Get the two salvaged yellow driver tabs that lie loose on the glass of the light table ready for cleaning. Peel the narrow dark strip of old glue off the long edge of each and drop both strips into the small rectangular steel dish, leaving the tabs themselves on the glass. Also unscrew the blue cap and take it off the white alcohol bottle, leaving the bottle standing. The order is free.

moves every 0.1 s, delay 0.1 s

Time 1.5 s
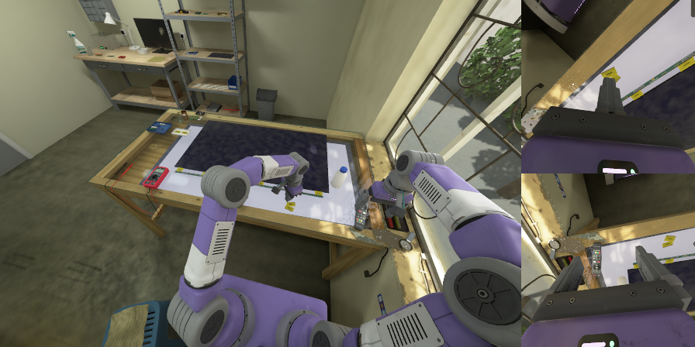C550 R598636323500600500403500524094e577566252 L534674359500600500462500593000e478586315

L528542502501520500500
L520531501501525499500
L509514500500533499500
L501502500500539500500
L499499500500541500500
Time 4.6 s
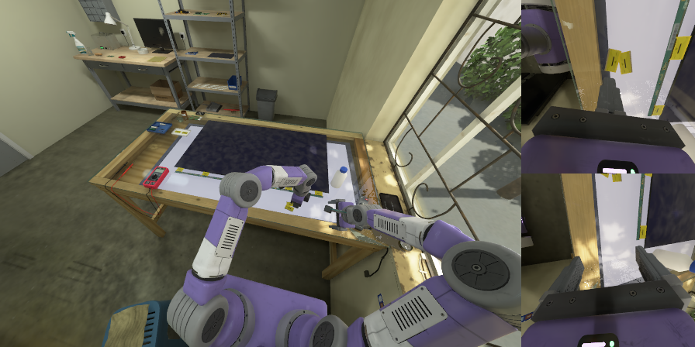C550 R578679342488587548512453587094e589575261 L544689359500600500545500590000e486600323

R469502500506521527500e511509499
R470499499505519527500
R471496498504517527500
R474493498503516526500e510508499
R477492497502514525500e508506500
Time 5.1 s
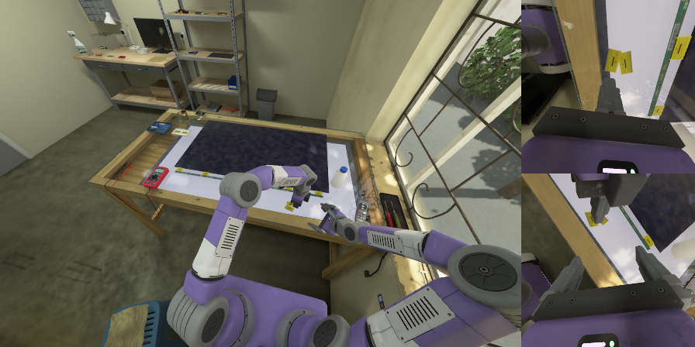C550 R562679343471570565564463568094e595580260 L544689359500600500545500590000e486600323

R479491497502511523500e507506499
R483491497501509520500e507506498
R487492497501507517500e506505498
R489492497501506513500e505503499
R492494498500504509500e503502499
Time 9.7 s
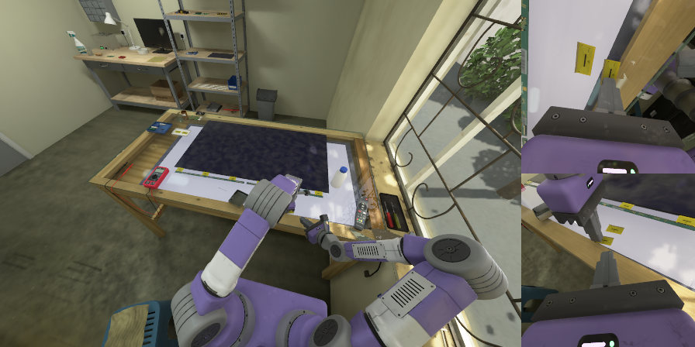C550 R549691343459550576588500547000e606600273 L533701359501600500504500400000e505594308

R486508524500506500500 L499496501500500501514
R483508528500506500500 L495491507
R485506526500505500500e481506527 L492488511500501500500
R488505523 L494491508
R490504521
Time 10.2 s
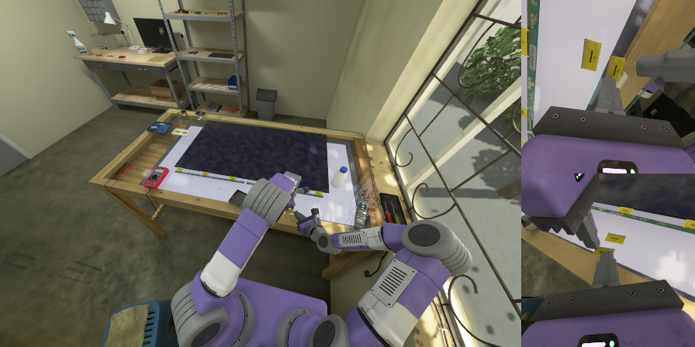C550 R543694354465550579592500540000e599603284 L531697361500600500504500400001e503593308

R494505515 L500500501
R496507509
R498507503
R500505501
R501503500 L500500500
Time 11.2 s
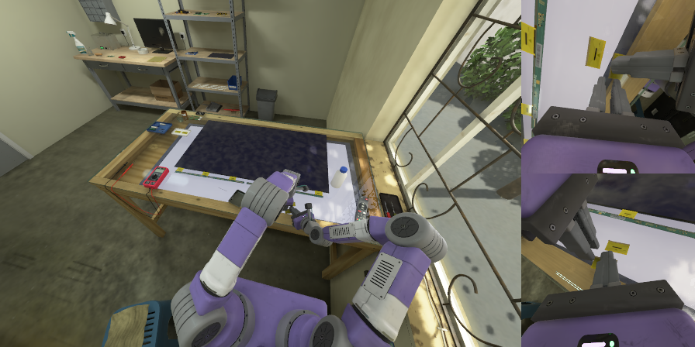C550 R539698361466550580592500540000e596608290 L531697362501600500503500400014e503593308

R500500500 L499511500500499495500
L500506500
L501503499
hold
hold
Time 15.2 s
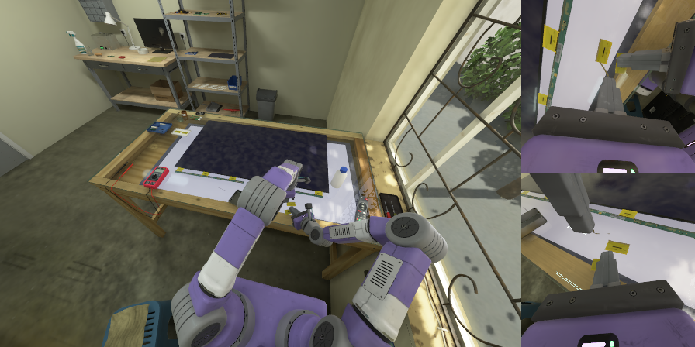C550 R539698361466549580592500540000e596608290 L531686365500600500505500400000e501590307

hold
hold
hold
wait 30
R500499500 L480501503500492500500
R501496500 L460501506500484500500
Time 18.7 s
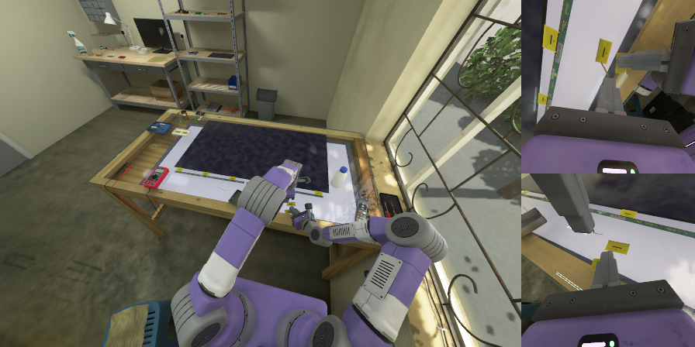C550 R539698361466549580592500540000e596608290 L531686365500600500505500400000e501590307

R501492498499501500500 L451500508500481500500
R503490496500503500500 L452500506500482500500
R505493499500508500500 L453500506500482500500
R506497502500513500500 L452500507500481500500
R505499505500516500500 L452501508500481500500
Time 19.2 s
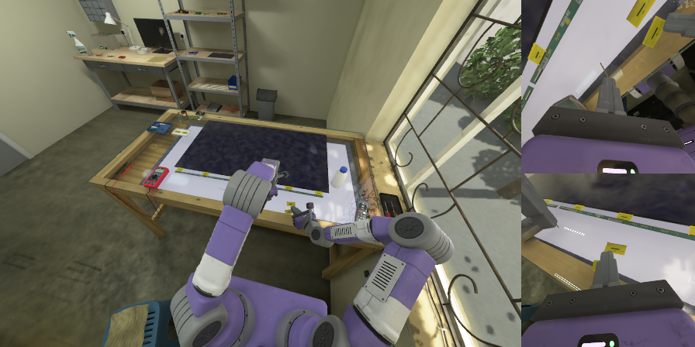C550 R541694360470550581594500534000e595604289 L507686368500600500535500407000e491585309

R505501505500517500500 L451501507500482501500
R506501505500516500500e481499514 L453500506500482501500
R506500504500515500500e483499512 L453500506500482500500
R504500503500510499500 L452500507500481500500
L455501506500483500500
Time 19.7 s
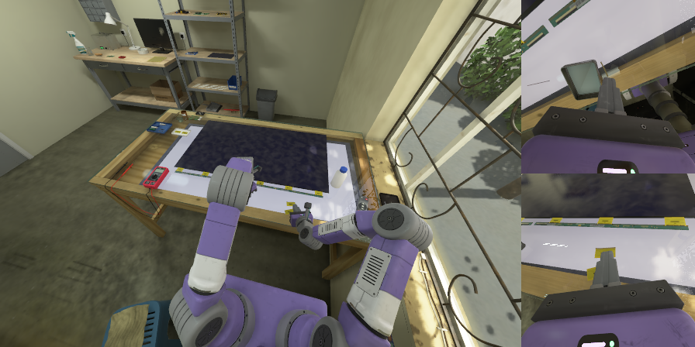C550 R543694362492550586600500509000e587603295 L484686372500600500563500422000e481583312

L473501504500489500500
hold
L500499500
hold
L500500500
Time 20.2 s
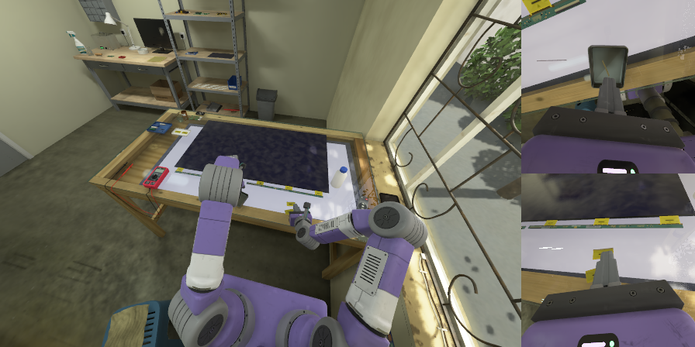C550 R544694362498550587600500503000e586603296 L469686374500600500577500436000e476584314

hold
hold
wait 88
L500502500
L500512501500496500500
L500523501500491500500
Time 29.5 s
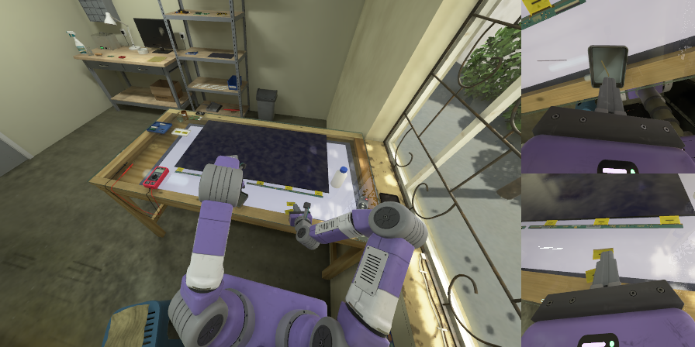C550 R544694362498550587600500503000e586603296 L470686374500600500577500436000e476584314

L499526501500489500500e502513511
L499523500500489500500e501512509
L500517500e502509506
L500511500500498500520e501506504
L500505500e500502502
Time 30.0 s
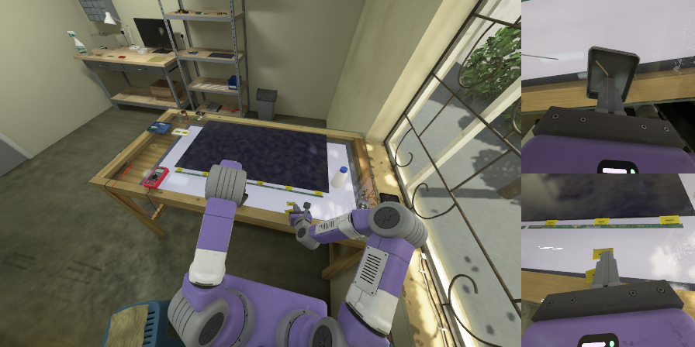C550 R544694362498550586600500503000e586603296 L469698374500600500586500449000e478590319

hold
L500500500
R500500500
hold
hold
hold
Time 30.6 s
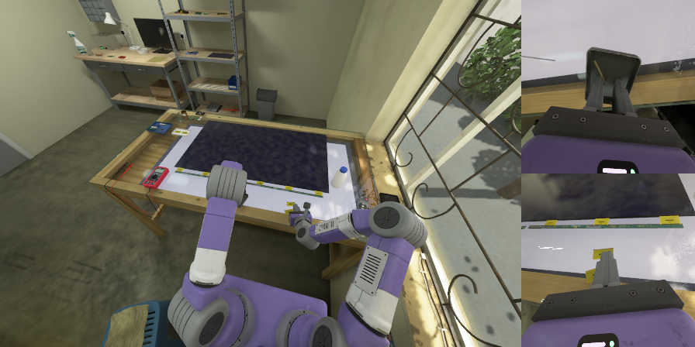C550 R544694362498550587600500503000e586603296 L469699374500600500586500449020e478591319

L500488500
L502476500500501500500
L511474500500507500500
L521480499500514500500
L532490500500517500500
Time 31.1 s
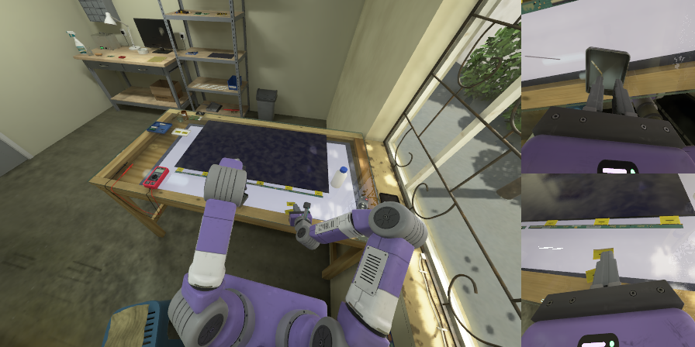C550 R544694363498550587600500503000e586603296 L472691374500600500582500443020e478587316

L540498500500518501500
L544502499500518501500
L544502499500518500500
L544502499500517499500
L543502499500517499500
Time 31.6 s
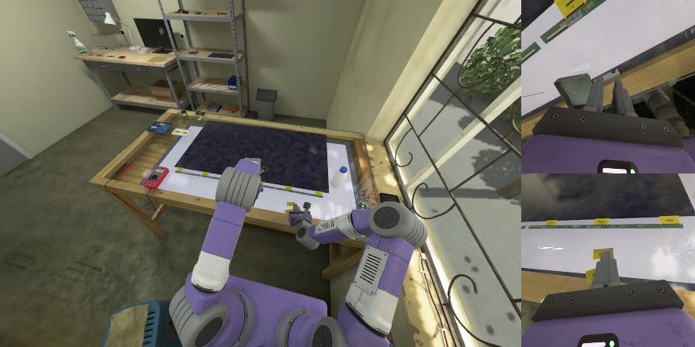C550 R544694362498550587600500503000e586603296 L494690374500600500559500420020e486587313

L543501499500518500500
R500500502 L544501499500518500500
R499501512 L544502499500517500500
R498503522 L543502500500517500500
R499506522 L543502500500517500500
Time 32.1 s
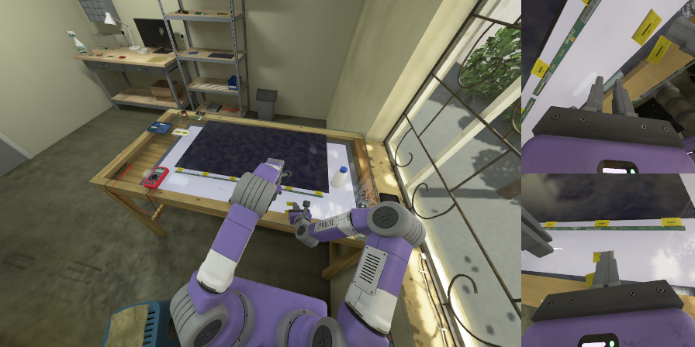C550 R544695366498550587600500503000e585604297 L517690373500600500531500405020e496592313

R499508516 L542504500500518500497
R500507507 L531512499500518500496
R500505502 L518519499500516499500
R500503500 L507514500500510499500
L501505501500503499497
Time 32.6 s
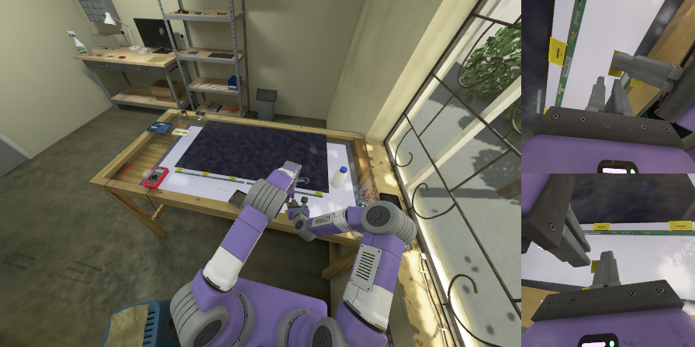C550 R544698372498550587600500503000e584608299 L533695372500600500502500400016e503601314

hold
L500500500500500500500
hold
hold
hold
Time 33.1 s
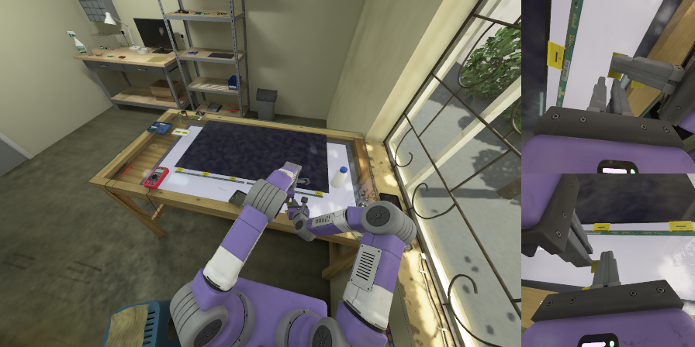C550 R544698372498550587600500503000e584608300 L534697373500600500498500400013e503602314

L500506501500501497500
R500500500 L500512502500503494500
L500511501500502495500
L501506501
L501503500500500499500
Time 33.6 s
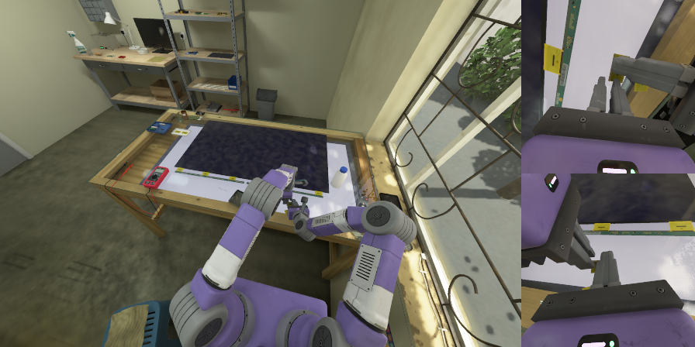C550 R544698372498550587600500503000e584608299 L534700373506600500496500400013e501602316

hold
hold
L500501499
L500501499500500500497
R500500500
hold
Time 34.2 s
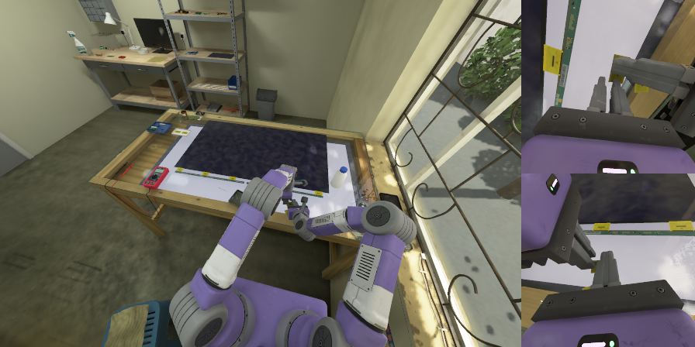C550 R544698372498550587600500503000e584608299 L534701373507600500496500400013e501603316

L500501499500500500496
hold
L500501500500500500497
hold
hold
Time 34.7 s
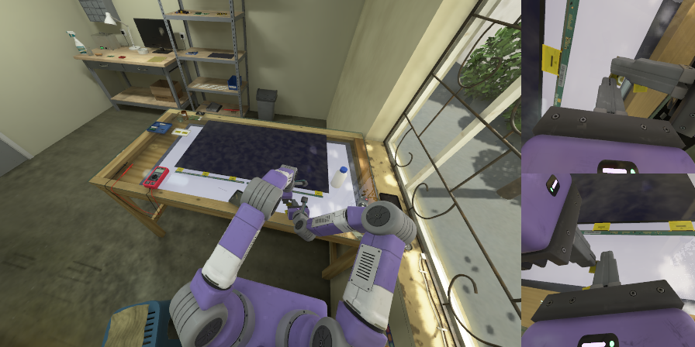C550 R544698372498550587600500503000e584608300 L534701373507600500496500400001e501602316

hold
R500501500
R500502500
L499498501
L500495501
L501489502
L501485503
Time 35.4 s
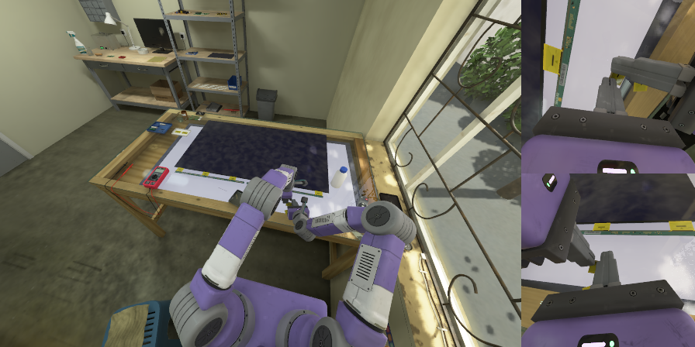C550 R544698372498550587600500503000e584608300 L534700373507600500496500400001e501602316

L501482504500500502500
L502479505500500503500
L503477506500500504500
L502477507500500505500
L501486505
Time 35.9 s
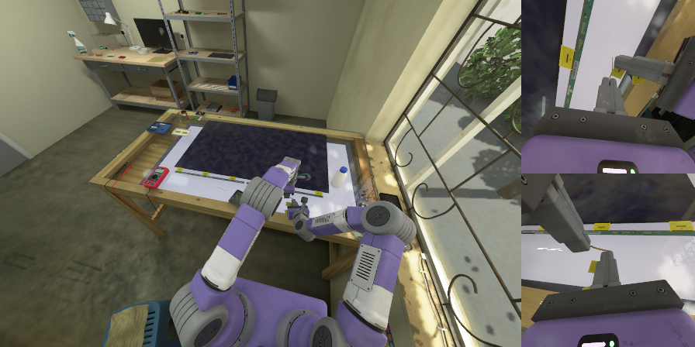C550 R544698372498550587600500503000e584608300 L535689375503600500496500400001e501600315

hold
L500500500
hold
hold
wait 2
R500499500 L482501501500508500500
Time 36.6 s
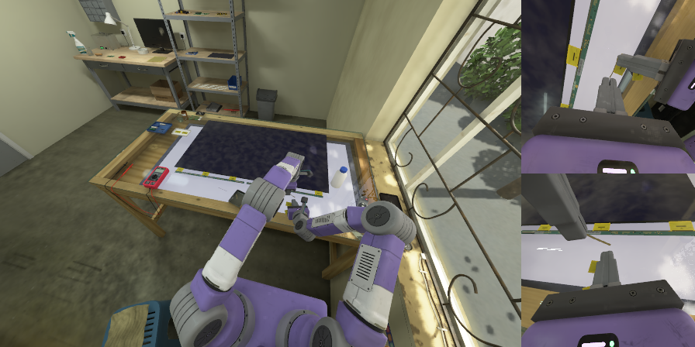C550 R544698372498550587600500503000e584608300 L535686376500600500496500400001e502600314

R500494497500500500540 L465501502500516500500
R501486485501503500540 L456500502500520500500
R504481472503506499540 L457500501500520500500
R515480473504507499540 L457500501500520500500
R526482483504508499540e506485487 L458500502500520500500
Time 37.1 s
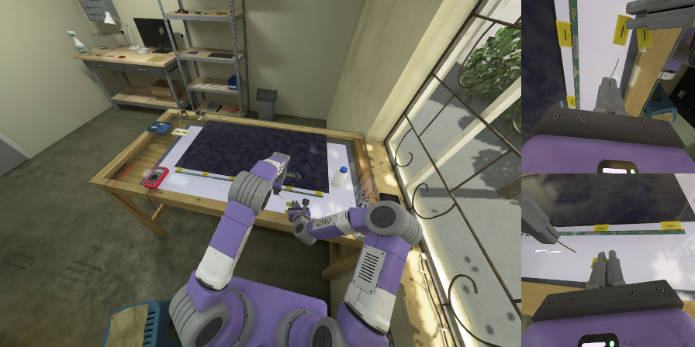C550 R545692365502548588600499499014e585604297 L519686377500600500470500405001e492593315

R535488501504508499540 L458500503500520500500
R540494516504507499540 L458501502500520500500
R543497523505507498527 L458501502500520501500
R543497524505507498500 L458500501499520501500
R542497524505507499500 L457500501499520500500
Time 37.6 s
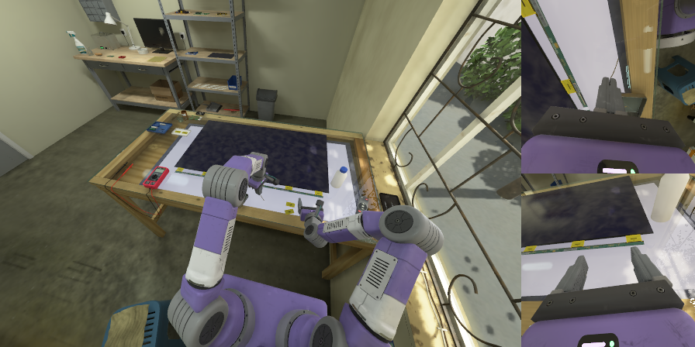C550 R563687367515541590599498485084e590601291 L496686378500600501437500422001e477588317

R542496524506507499500 L457500502500520500500
R542497523506506499500 L457500502500519500500
R542497523506506499500 L462500502500521500500
R542497523506506499500e506512501 L476501501500531500500
R542497523506506499500e505513502 L491501500500541500500
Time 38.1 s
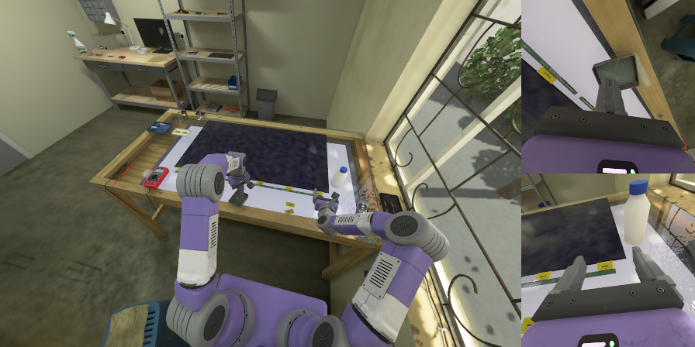C550 R585685379526531591596498473084e595606290 L473686379500600500413500451001e462586318

R541497523506506500500e506516503 L499500500500546500500
R539497521506506500500e506516503 L501499500500544501500
R524498513504503499500e503510502 L501500500500528501500
R509499504 L500501500
R500499500
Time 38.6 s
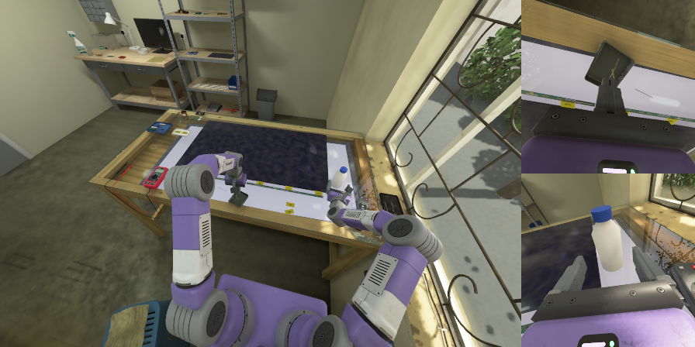C550 R605684390536521591593500464084e598613291 L471686379500600500402500519000e456587318

hold
L500500500
hold
L502506501500504499500
L505518502500511499500
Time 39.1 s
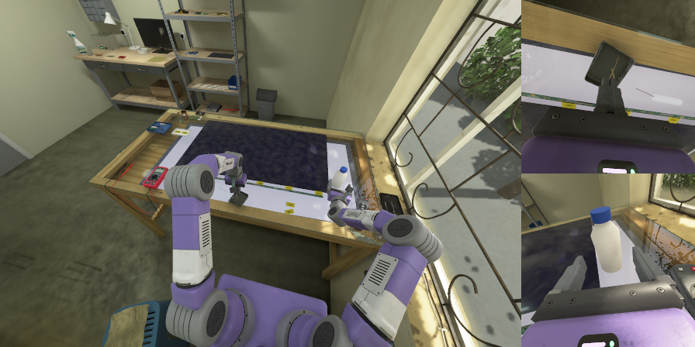C550 R605683390536521591593500464084e598613291 L471686379500600500402500521000e456587318

L506525502500516500500
L504525502500518500500
L501520501500514500500
R500500500 L500514500
L500508499500501500520
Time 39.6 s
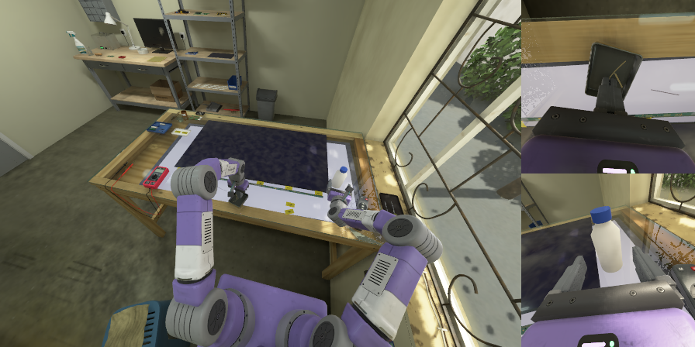C550 R605683390536521591593500464084e598613291 L473698380500600500411500545000e456593323

L500503500
hold
L500500500
hold
hold
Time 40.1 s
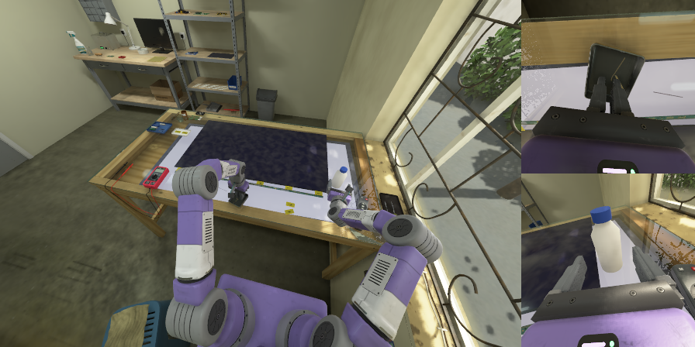C550 R605683390536521591593500464084e598613291 L473699380500600500411500545020e456594324

hold
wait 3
R506503516 L500482500
R512506531 L502464500500502500527
R513506533 L511457498500509500500
R511504528 L521461495500516500500
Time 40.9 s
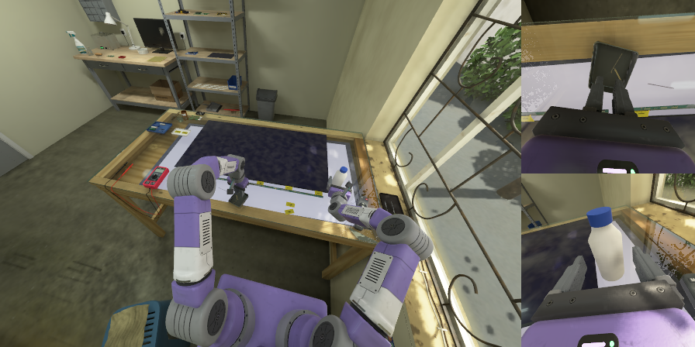C550 R608685397536521591593500464084e597617294 L473692380500600500411500546021e455591321

R510502526 L532466493500519500500
R509501524500500500493 L540470492500519500500
R505500515 L545473491500520500500
L545474491500520500500
L544474491500520500500
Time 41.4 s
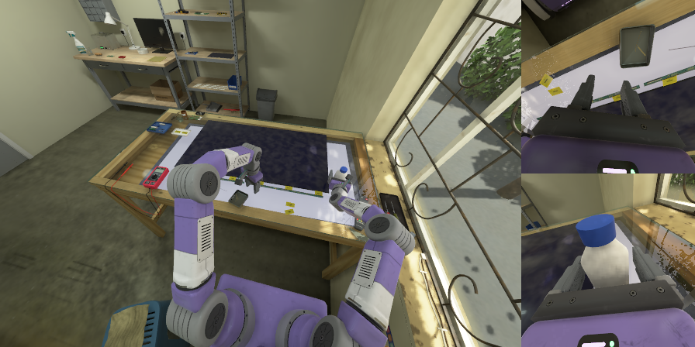C550 R613686409536521591593499464078e594625298 L493672376500600500434500575048e460583315

R500500499500500500493 L544474491500520500500
L545474491500519500500
R500501500500500500493 L545474491500519500500
R500500500 L544475490500520500500
R500500500500500500493 L541476491500521500500
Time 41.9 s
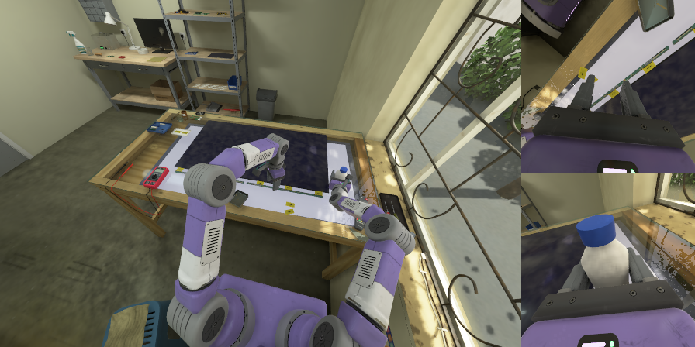C550 R613686409536521591593500464063e594625298 L517658371500600500465500594048e470582314

L526485495500527500500
L509495498500534500500
L499501500499537500500
R500500500500500500493 L499500500500537500500
R500500500501500500504 L500500501500538500500
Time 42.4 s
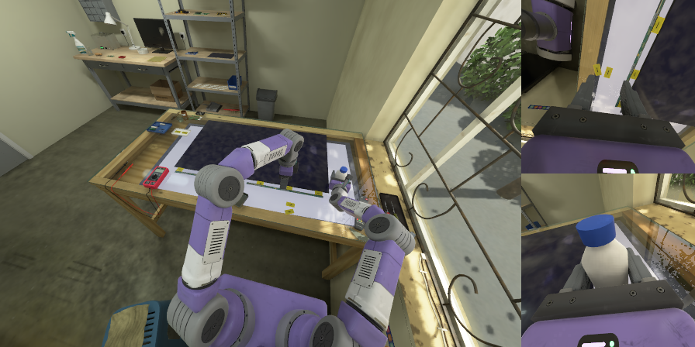C550 R613686409536521591593499464060e594625298 L526653368500600500522500598048e475584315

L501500500500536500500
L500501500500522500500
hold
L500500500500501500500
hold
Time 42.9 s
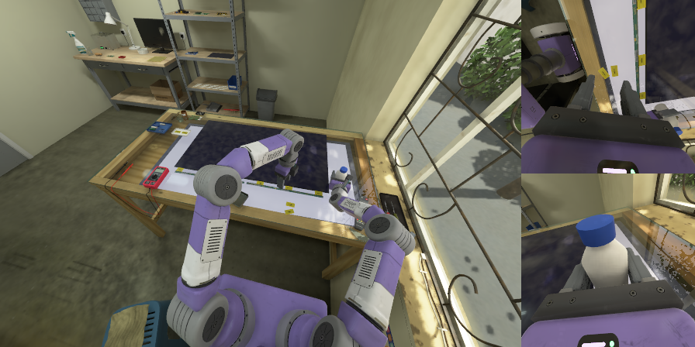C550 R613686409536521591593500464060e594626298 L526653368500600500559500581048e473586316

hold
hold
R500490501 L502500500500508500500
R499481500 L504500500500516500500
R492476495500501500500e496475496 L506501499500519500500
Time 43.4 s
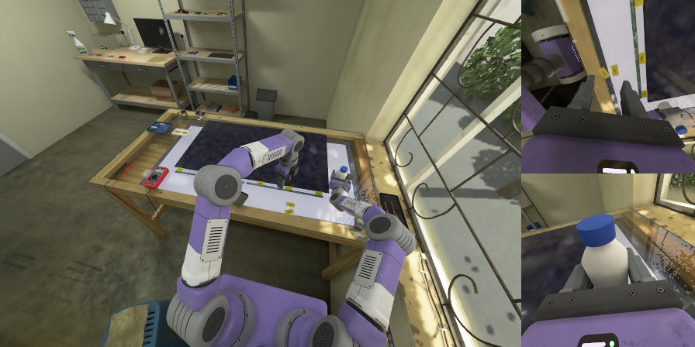C550 R613683409536521591593500464060e594625298 L526653368500600500565500576048e473586316

R484480487e495473496 L508501498500520500500
R474488480500501500500e495475495 L510500497500520500500
R466496475500501500500 L512500497500520500500
R462500472500501500500 L514502497500519500500
R461500472500501500500 L516502497500519500500
